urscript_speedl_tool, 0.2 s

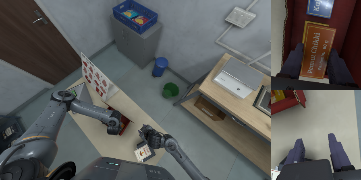R 54 754 -28, -25 94 23, 68 0 74, 45. L -147 820 -1, -6 99 10, 54 -5 84, 44. Base. Head 9 69. Camera 916, 0 93 36, 100 0 0

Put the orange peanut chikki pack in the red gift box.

speedl(in_tool([0.000, 0.000, 0.000, 0.00, 0.00, 0.00]), a=5) # right
rq_move(133) # right
speedl(in_tool([-0.014, -0.006, 0.119, 0.00, 0.00, 0.00]), a=5) # left
rq_move(142) # left
set_base([0.000, 0.000, 0.00])
set_head([0.00, 0.00])
